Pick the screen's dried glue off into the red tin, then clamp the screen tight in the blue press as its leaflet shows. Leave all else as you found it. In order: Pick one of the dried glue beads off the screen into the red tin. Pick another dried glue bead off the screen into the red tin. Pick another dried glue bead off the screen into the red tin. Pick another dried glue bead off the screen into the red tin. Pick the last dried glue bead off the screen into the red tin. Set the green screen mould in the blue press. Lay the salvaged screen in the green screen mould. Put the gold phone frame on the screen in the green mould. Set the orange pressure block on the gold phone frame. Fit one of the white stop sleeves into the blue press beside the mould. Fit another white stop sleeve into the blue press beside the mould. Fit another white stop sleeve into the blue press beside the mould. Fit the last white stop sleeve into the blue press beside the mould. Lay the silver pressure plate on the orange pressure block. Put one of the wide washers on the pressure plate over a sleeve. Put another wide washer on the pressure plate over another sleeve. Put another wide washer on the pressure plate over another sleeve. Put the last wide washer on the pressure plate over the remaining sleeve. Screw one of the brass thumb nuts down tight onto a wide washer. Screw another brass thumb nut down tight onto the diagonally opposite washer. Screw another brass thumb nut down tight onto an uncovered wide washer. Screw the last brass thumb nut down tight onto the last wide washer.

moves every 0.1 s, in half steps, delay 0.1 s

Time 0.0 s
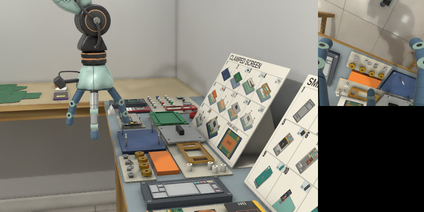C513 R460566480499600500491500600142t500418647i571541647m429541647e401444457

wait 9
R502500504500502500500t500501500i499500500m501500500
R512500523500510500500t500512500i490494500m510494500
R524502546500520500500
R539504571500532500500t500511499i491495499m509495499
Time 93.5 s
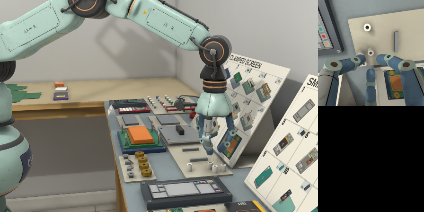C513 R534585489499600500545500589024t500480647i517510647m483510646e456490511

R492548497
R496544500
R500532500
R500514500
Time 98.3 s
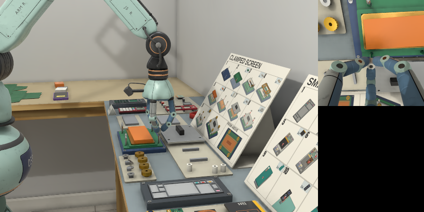C513 R498585534499600500537500593009t500488646i511506646m488507646e435462533

R500504500
R500520500
R500536500
R502536500
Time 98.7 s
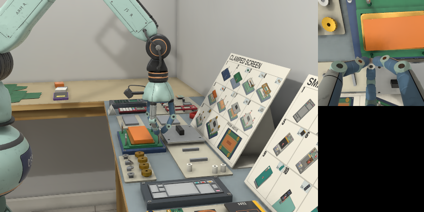C513 R498588534499600500537500593009t500488646i511506646m488507646e436463533

R500528500t500502499i497499499m503498499
R500514500t500501500i499500500m501499500
R500504500t500499500i501501500m499501500
Rt500497500i503501500m497502500
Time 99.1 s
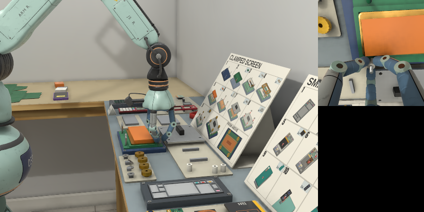C513 R498592534499600500537500593011t500488647i511506646m487507647e439465533

hold
Rt500498500
R500496500t500498500i501501500m501500500
R500478500t500498500m501500500
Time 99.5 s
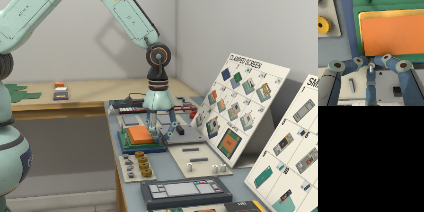C513 R498592534499600500537500593016t500485647i514507646m485509647e440466533

R500458496
R508442481i501501500
R517440459502498500500t500497500i503502500m497501500
R529464436t500497500
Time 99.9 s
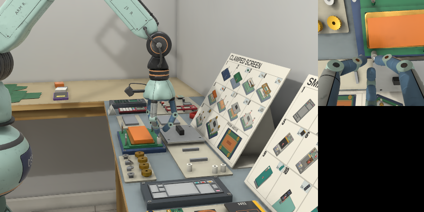C513 R499583531500600500537500593017t500483647i515508646m486509647e436462532

R537496419500498500500
R541512411
R541514411500498500500
R539514413498496500500
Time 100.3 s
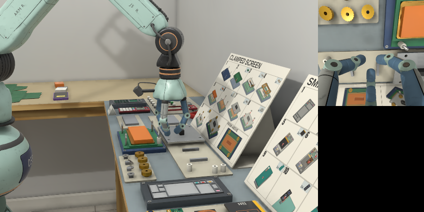C513 R507581514499600501536499593023t500480647i517509646m483510647e439465525

R539514413
R539514413500498500500
R537514417500498500500
R529512432
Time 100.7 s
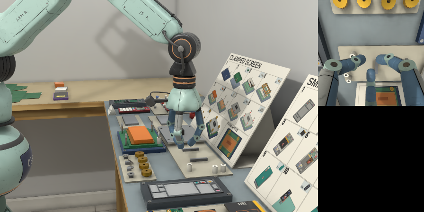C513 R516584495499600501534499594023t500480647i517509646m483510647e446473516

R520506455
R510502479
hold
hold
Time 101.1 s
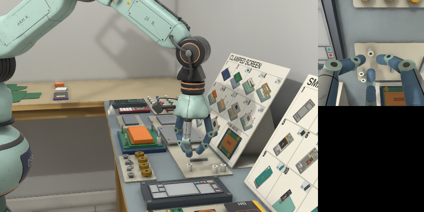C513 R519586487499600501534499594023t500480647i517509646m483510647e449479511

R500500500
R500504500
R496524500500498498500
R494542500
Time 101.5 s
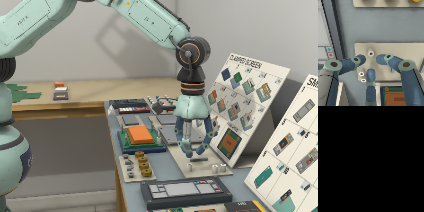C513 R519587486499600501533499594023t500480647i517509646m483510647e449479511

R494546498
R498538500
R500522500
hold
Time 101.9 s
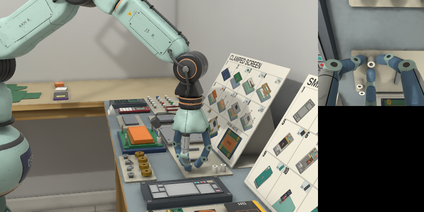C513 R518595486500600501533499594023t500480647i517509646m483510647e451482510

R500500500
Rt500505500i496498500m505498500
hold
Rt500505500i496498500m505497500
Rt500505500i496498500m505497500
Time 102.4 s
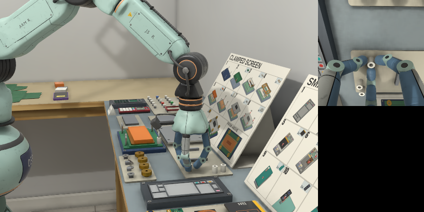C513 R518596486500600501533499594016t500484647i514508646m486508647e452482510

Rt500505500i496498500m505497500
Rt500505500i496498500m505497500
Rt500502499i497498498m503498498
Rt500505497i493496496m507496495
